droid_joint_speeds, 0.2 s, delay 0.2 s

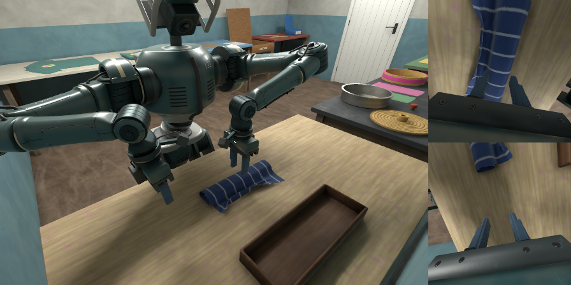R joints 91 72 -86 129 -81 85 -33, 344 -240 122, 0 18 -98, 100 -1 0, 41. L joints 104 20 -109 119 -85 71 6, 329 30 66, 0 0 -100, -100 1 0, 42. Torso joints 367. Base. Camera 753 -388 525, -68 51 -52, 60 80 -1

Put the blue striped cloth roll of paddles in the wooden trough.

[0.00, 0.00, 0.00, 0.00, 0.00, 0.00, 0.00, 0.63, 0.00, 0.00, 0.00, 0.00, 0.00, 0.00, 0.00, 0.62, 0.000, 0.000, 0.000, 0.00]
